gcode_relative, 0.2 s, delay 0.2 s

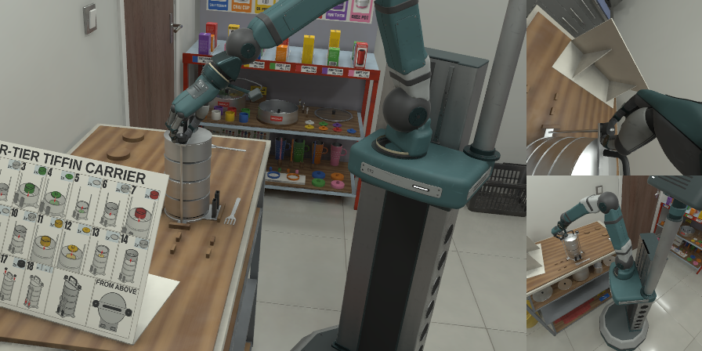R 503 -334 1145, -6 -38 -92, 99 -17 0, 10, tips 15 29 124, 17 64 125, 6 43 71. Base. Camera 1325 459 1620, -74 -51 -45, -59 80 6

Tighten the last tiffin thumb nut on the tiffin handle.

G91 G1 X-0.9 Y-0.9 Z-0.2 A9.7 B-2.3 C-13.2 S0.0
M100 (thumb) 0.4 1.3 -0.4
M100 (middle) 0.0 0.2 -1.7
